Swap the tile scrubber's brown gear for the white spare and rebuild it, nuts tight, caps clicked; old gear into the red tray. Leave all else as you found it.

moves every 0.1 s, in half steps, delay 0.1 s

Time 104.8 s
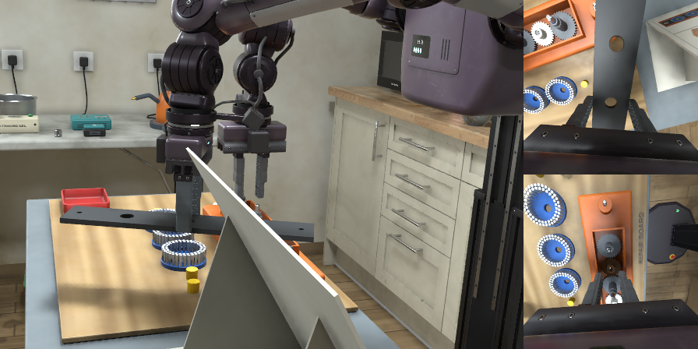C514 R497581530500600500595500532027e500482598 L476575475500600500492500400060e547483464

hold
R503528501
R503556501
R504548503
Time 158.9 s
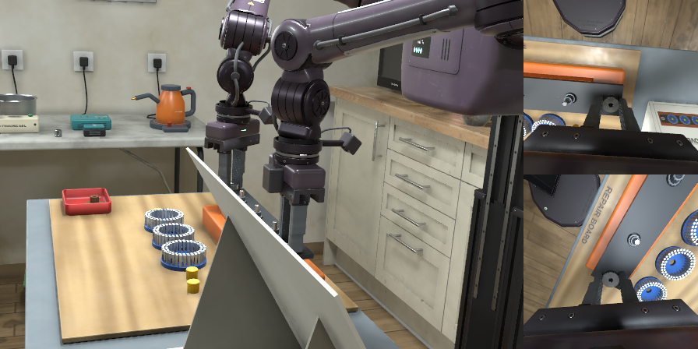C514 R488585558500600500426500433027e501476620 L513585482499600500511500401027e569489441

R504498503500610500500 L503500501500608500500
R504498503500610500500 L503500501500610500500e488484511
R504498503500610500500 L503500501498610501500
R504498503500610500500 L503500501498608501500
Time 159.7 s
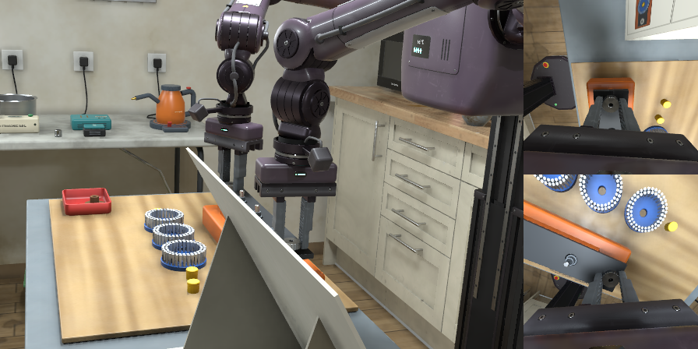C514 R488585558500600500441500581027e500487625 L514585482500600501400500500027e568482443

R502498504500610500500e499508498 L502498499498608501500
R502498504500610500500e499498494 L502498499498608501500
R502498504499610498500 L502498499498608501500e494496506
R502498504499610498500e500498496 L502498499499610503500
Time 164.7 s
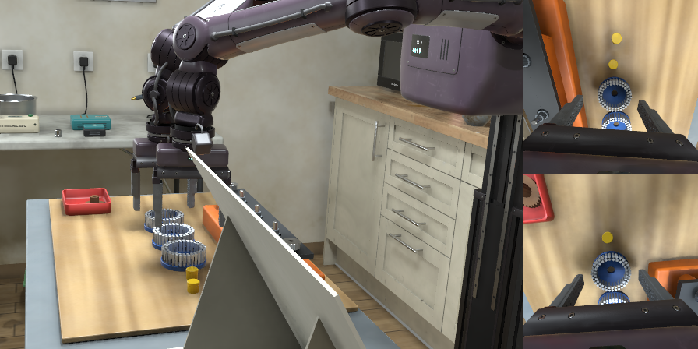C514 R457594552500600500595500532092e499489604 L472590509500600500403500477092e538495483

L497528499501480502500
L503508496501494502500
hold
hold
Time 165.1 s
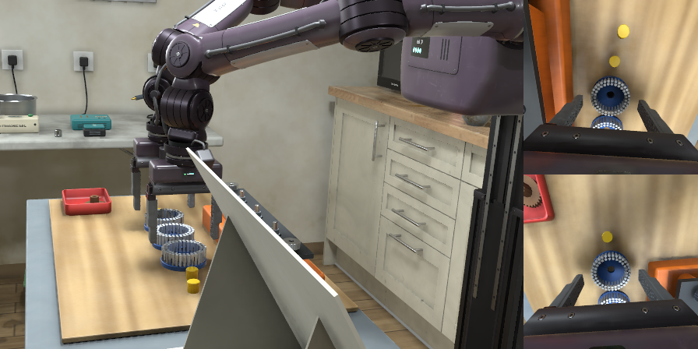C514 R457594551500600500595500532092e499489604 L471594509500600500405500468092e538499485

hold
hold
hold
L505498497
hold
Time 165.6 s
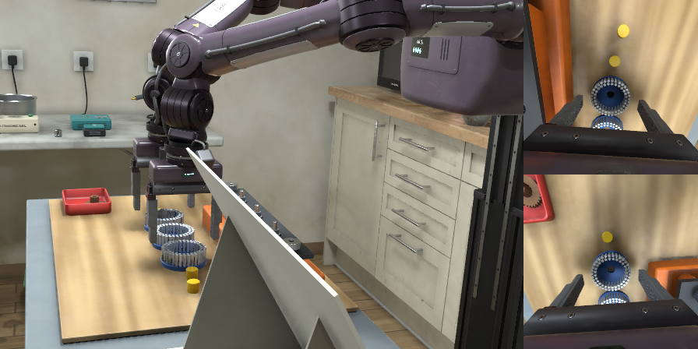C514 R457594551500600500595500532092e499489604 L471594509500600500405500468092e538499484

hold
hold
R503526501 L504526500
R503550501 L505552502
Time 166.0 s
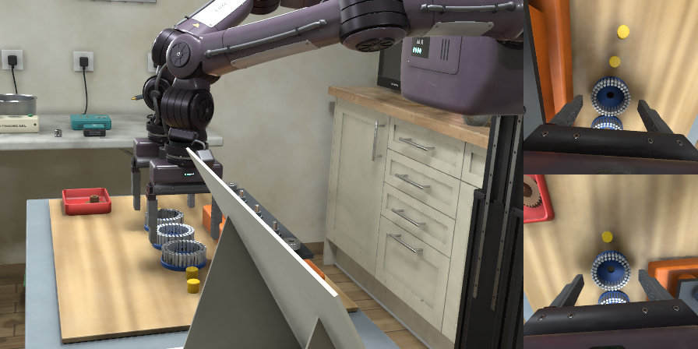C514 R457596551500600500595500532092e499491604 L471596508500600500405500468092e538500485

R504544500 L504546503
R502522499500500500473 L502524499500500500473
R503508501 L504510500
R505504502 L507502501
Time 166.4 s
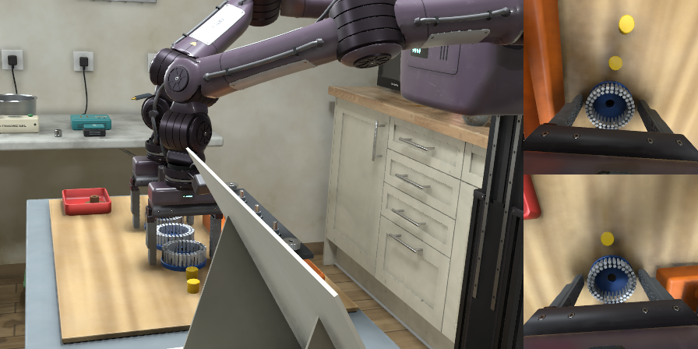C514 R457603551501600500595499532092e499495602 L471604509500600500405500468092e537505488

hold
hold
hold
hold
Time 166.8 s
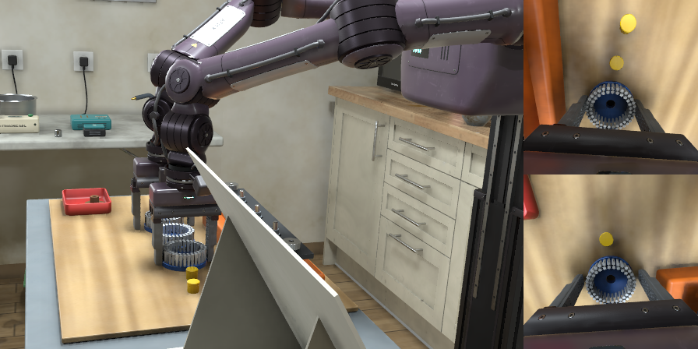C514 R457604551500600500595500532079e499495602 L471604509500600500405500468075e537505488

hold
hold
R504486500500500500490 L504486500
R504468500500500500490 L506470499
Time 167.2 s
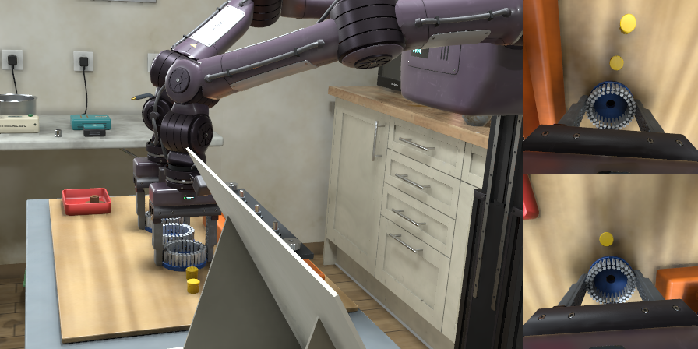C514 R457603551501600500595499532075e499495602 L471603509500600500405500468075e537504488

R512438498 L516438496
R526412493 L529414491
R548410488e504446520 L549410485e519438438
R567424482e505454518 L569424481e529434432
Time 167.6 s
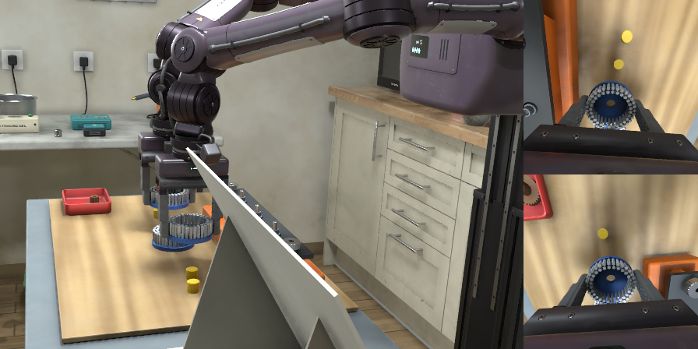C514 R463587550500600500595500532075e499485608 L477587507499600500405499468075e540493476

R583442478e505468513 L585442477e539438429
R590460474e504480507 L595460474e546448430
R597474473e502490499 L600476471e551468431
R595484474e501494493 L597486473e552484436
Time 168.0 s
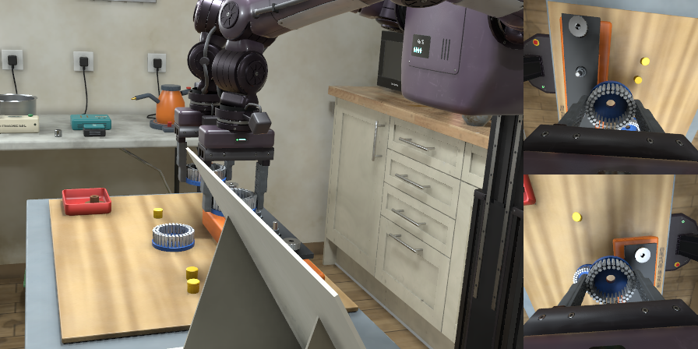C514 R482577545500600500595500532075e500479611 L496577502499600500405499468075e551481459

R577492479 L577492479
R551496486500500500500 L553496485
R527500495 L527500495
L507500501
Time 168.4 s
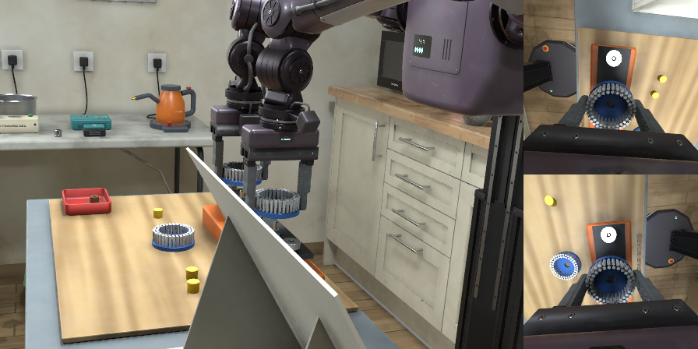C514 R494576541500600500595500532075e500479610 L509576498500600500405500468075e559481451

hold
R501498502
hold
hold
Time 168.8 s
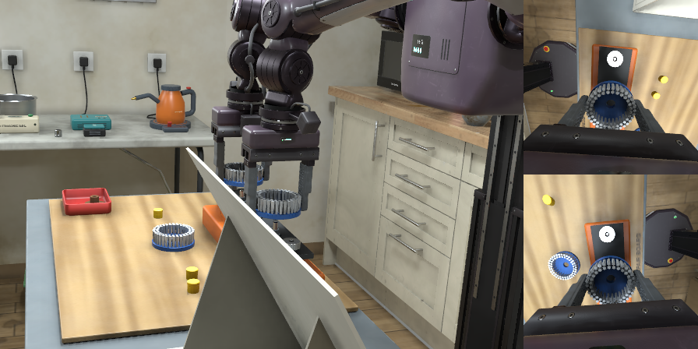C514 R494576541500600500595500532075e500479610 L508576498500600500405500468075e558481451

hold
L503498501
hold
R503498501
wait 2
R503520501 L500520500
R503540501 L498538501
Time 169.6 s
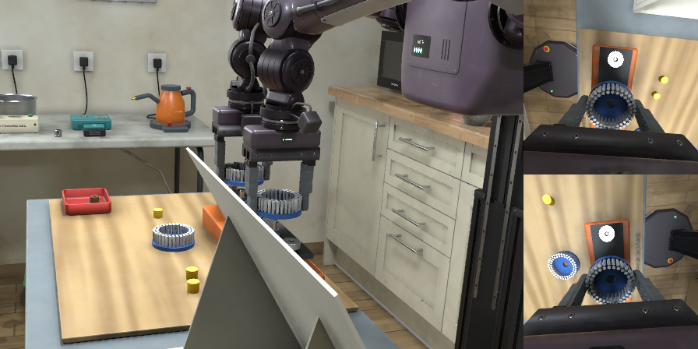C514 R494576541500600500595500532075e500480609 L508576498500600500405500468075e558482451

R500536500 L499536503
R500522500 L498524501
R503516501 L503516501
R504514503 L504512503
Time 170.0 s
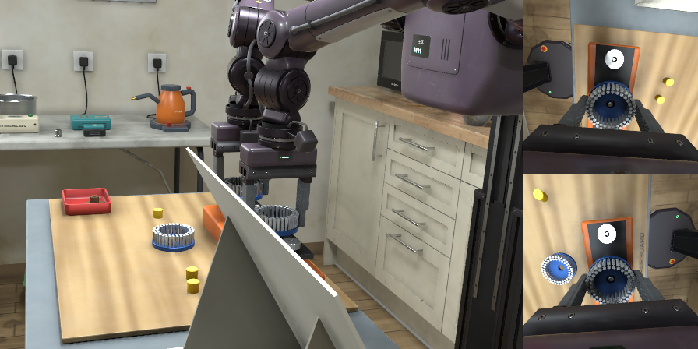C514 R494584541500600500595500532075e499483608 L508584498500600500405500468075e557485452

L503506501
hold
hold
hold
R503500501500502500517 L503502501500500500517
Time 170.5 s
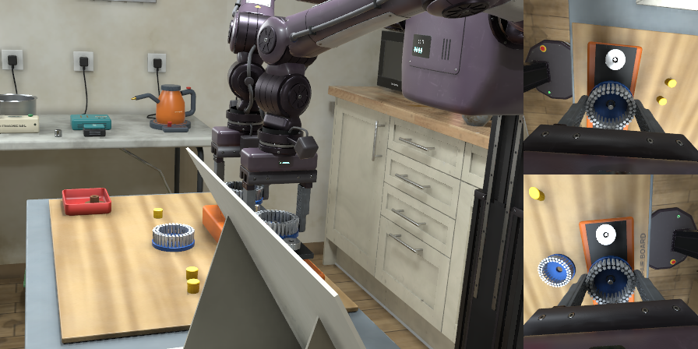C514 R494585541500600500595500532075e499484608 L508585498500600500405500468075e557486452

hold
hold
hold
hold
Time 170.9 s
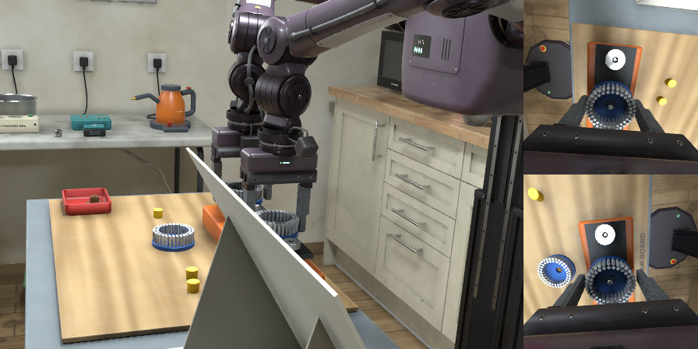C514 R494585541500600500595500531092e499484608 L508585498500600500405500468075e557486452

hold
hold
R501498502
R501496502 L503494501
R501482502 L503482501
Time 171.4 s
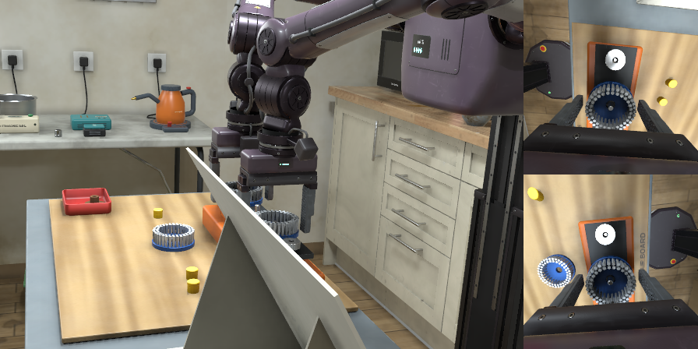C514 R494585541500600500595500531092e499484608 L508585498500600500405500468092e557486451

R503466501 L501468502
R503458501e505472504 L501458502
R497456499 L497456499
R472462490 L473462483e498476508
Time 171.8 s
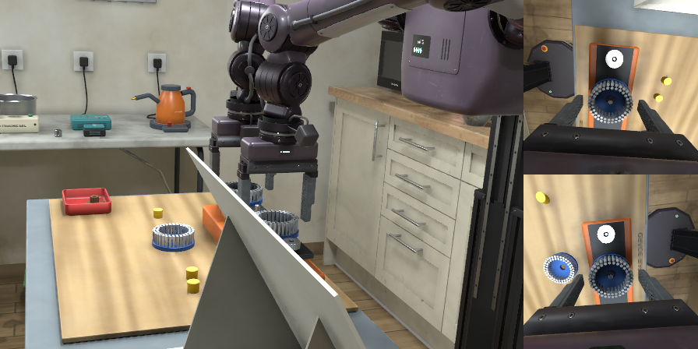C514 R494578541500600500595500531092e500479609 L508578498500600500405500468092e558482451

R443472479 L442472468500500500460
R421486472 L425492459500500500460
R413498470 L422512456500500500460
R419518471 L423530458500500500460
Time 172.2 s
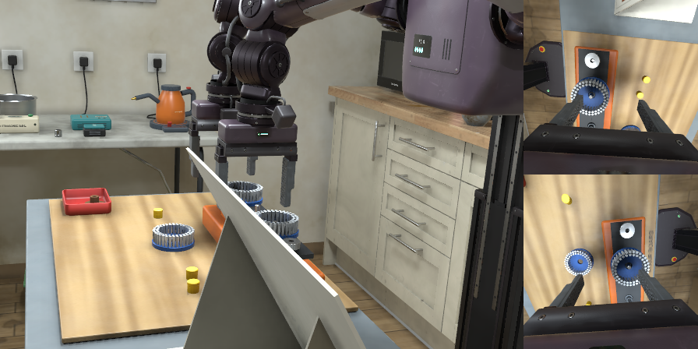C514 R480573536500600500595500531092e501478601 L495575491500600500405500468078e554481456

R429538475 L430542463499500503462
R451560481 L447560470
R472576490 L461572478
R487574498 L480568488
